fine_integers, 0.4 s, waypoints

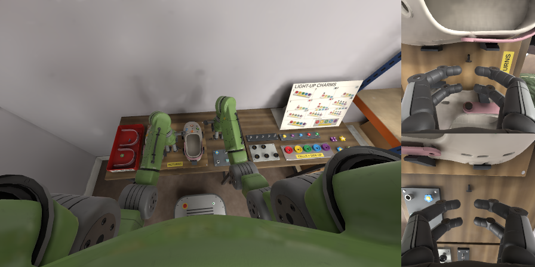R 497 -136 65, -1 7 -100, 100 4 0, 22, tips 19 -20 131, 18 18 131, -18 18 131, -18 -18 130. L 446 122 54, 0 -7 -100, -100 1 0, 20, tips 18 18 130, 18 -18 130, -18 -18 130, -18 18 130. Base. Head -5 60. Camera 99 -6 776, 50 -4 -87, -9 -100 0
49740,-13621,6485,-21368,-22294,-712,2151,1853,-1969,13083,1842,1782,13075,-1842,1764,13065,-1842,-1811,13044,44648,12243,5391,21795,-21934,784,2040,1832,1798,13050,1842,-1842,13045,-1842,-1768,13033,-1842,1808,13037,0,0,0,-856,10469

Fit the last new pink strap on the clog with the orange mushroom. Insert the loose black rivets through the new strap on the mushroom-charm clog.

49982,-13438,2772,-21992,-21779,-806,1983,1852,-1850,13110,1842,1787,13098,-1842,1770,13089,-1842,-1816,13067,44650,12254,3815,21790,-21940,794,2032,1832,1791,13049,1842,-1868,13057,-1842,-1768,13024,-1842,1845,13026,-13,-14,-3,-830,10461
